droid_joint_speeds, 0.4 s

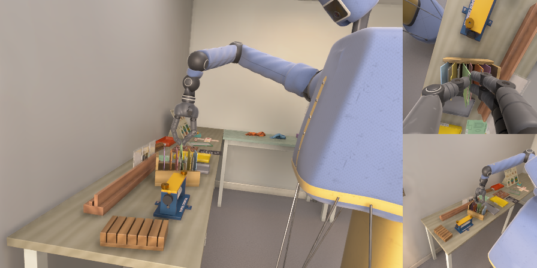R joints 116 36 -114 123 -70 9 149, 651 -132 211, 8 4 -100, 89 45 9, 0, tips 0 -11 176, 15 9 178, -15 9 178. Torso joints 707. Camera 299 844 428, 25 -95 -17, -96 -27 9

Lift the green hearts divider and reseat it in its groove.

[0.00, -0.01, 0.00, -0.02, 0.00, 0.00, -0.01, 1.00, 0.000, 0.000, 0.000, 0.000, 0.000, 0.000, 0.000, 0.000, 0.000, 0.000]
